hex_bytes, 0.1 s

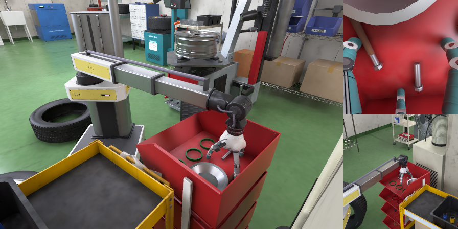R 228 564 583, 0 100 0, -10 0 100, 142, tips 0 -82 146, 71 41 146, -71 41 146. Camera 581, 0 51 86, 100 0 0

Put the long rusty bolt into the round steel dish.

7FF8007CE8008008000088008008008017FE80E800800800
